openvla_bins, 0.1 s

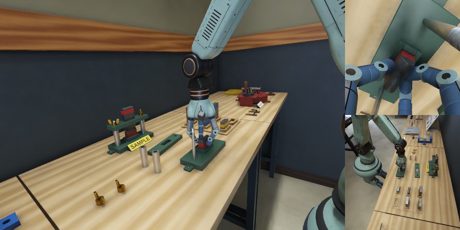R 105 89 590, 11 96 26, -79 -7 61, 11, tips 0 -21 146, 5 9 141, -6 9 141. Base. Camera 1160, -9 -96 -28

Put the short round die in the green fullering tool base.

128 128 128 128 128 128 23 128 124 129 131 130 129 125 130 129 128 128 128
